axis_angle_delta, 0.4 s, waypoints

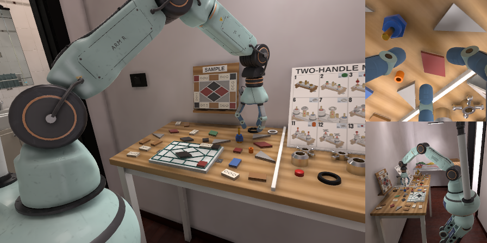R 514 -286 76, 1 1 -100, 22 -98 0, 52, tips 0 -34 147, 30 17 146, -29 17 147. Base. Camera -230 -426 348, 81 49 -30, 49 -87 -11

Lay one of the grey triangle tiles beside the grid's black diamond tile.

position: 5.8 0.0 -3.6; rotation: -0.11 -0.11 0.99 3.8; gripper: 5.2; thumb: 0.0 0.0 0.0; index: 0.0 0.0 0.0; middle: 0.0 0.0 0.0
